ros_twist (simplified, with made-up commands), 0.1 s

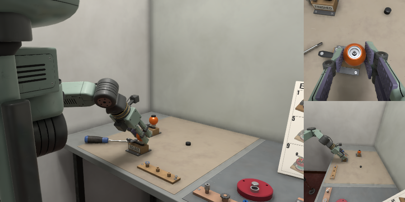R 668 25 71, 67 -4 -74, -7 -100 0, 39. Camera -93 -492 409, 83 51 -22, 52 -85 0

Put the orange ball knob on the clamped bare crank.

twist: {linear: {x: 0.000, y: 0.000, z: 0.000}, angular: {x: 0.00, y: 0.00, z: 0.00}}
gripper: {position: 0.058}
